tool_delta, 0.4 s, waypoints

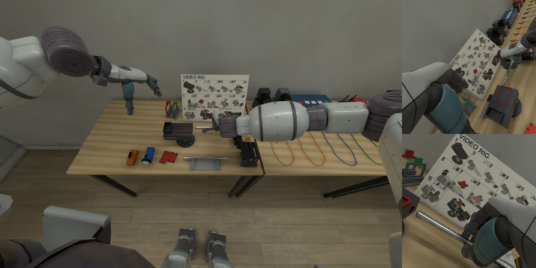R 92 622 501, 0 98 18, -1 -18 98, 8, tips 22 45 152, 34 74 154, 9 74 154. L -233 370 435, 1 100 2, -61 2 -79, 119, tips 21 14 152, 30 -130 154, 6 -130 154. Base. Head 8 54. Camera 718, 0 81 59, 100 0 0

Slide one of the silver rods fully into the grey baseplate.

R518499500501501501492t503528488i497484494m499485493 L500500500 B500500500
